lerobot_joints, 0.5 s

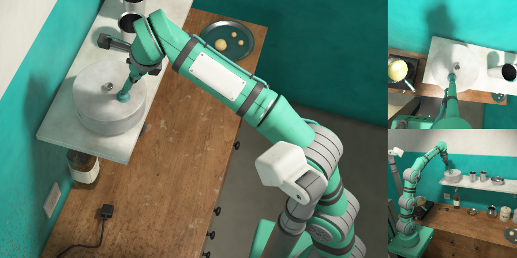R joints -76 20 -5 62 -31 101 114, 221 609 552, 8 32 -94, 93 31 19, 0. Torso joints 595. Camera -495 279 1704, 51 10 -86, 28 -96 5
{"j1.pos": -75.5, "j2.pos": 20.3, "j3.pos": -5.4, "j4.pos": 61.6, "j5.pos": -31.4, "j6.pos": 100.9, "j7.pos": 114.5, "grip.pos": 0, "t1.pos": 595.4}

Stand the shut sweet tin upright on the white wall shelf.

{"j1.pos": -76.8, "j2.pos": 23.5, "j3.pos": -4.9, "j4.pos": 59.0, "j5.pos": -30.7, "j6.pos": 99.6, "j7.pos": 114.4, "grip.pos": 0, "t1.pos": 595.6}
